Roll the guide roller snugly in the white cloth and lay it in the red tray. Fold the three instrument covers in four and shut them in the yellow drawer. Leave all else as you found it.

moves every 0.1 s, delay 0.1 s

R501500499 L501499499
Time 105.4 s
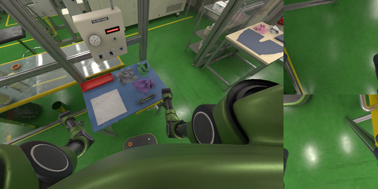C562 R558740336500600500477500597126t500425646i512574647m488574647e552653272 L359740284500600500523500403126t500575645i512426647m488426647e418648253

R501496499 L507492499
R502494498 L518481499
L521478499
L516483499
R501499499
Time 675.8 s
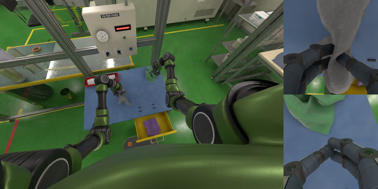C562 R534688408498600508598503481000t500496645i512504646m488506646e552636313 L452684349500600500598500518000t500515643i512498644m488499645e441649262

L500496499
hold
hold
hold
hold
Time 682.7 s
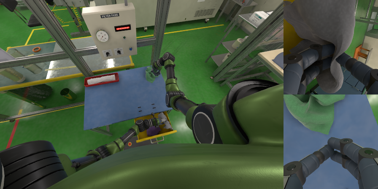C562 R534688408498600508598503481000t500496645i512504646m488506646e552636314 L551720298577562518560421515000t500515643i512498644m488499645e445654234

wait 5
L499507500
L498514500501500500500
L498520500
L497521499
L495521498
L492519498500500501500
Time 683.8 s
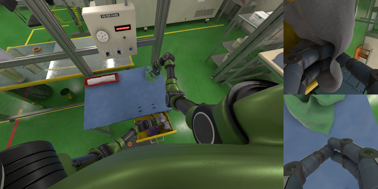C562 R534688408498600508598503481000t500496645i512504646m488506646e552636314 L550726299577561519560421515000t500515643i512498644m488499645e448654237

L489518497500500502500
L487517497500500503500
L485516496500500503500
L484515495500500503500
L483514495499500503500
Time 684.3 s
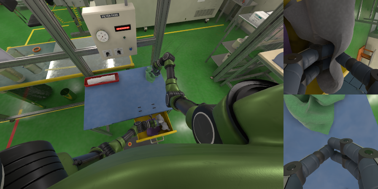C562 R534688408498600508598503481000t500496645i512504646m488506646e552636314 L546734298575564519562423515000t500515643i512498644m488499645e449654238

L483514495499500503500
L483513495499500503500
L482513494499500504500
L481513494499500504500
L481512495499500504500
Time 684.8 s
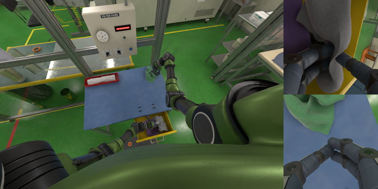C562 R534688408498600508598503481000t500496645i512504646m488506646e552636314 L538740296571568517566427516000t500515643i512498644m488499645e447654236

L481511495500500503500
L481510494500500503500
L480509494500500503500
L480507494499500503500
L479506495499500503500
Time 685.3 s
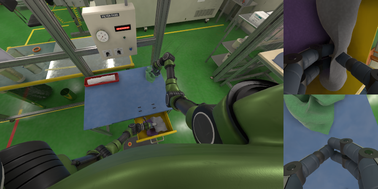C562 R534688408498600508598503481000t500496645i512504646m488506646e552636314 L530744294569571517569429516000t500515643i512498644m488499645e445654234

L480505494499500503500
L485504496
L492502497
hold
hold
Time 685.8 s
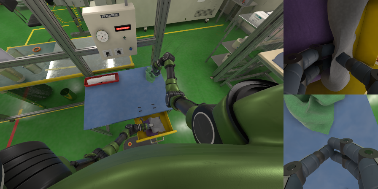C562 R534688408498600508598503481000t500496645i512504646m488506646e552636314 L524746293566573516571432517000t500515643i512498644m488499645e443654231

hold
L500499499
L499499499
L496501498500500501500
L493503498500500502500
L490504497
L490504497500500503500
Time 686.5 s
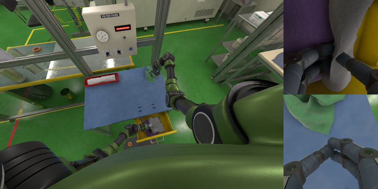C562 R534688408498600508598503481000t500496645i512504646m488506646e552636314 L522747292565574516572433517000t500515643i512498644m488499645e442654230

L492502497
hold
hold
L500500499
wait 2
L499499499t500482492i500511494m500513492
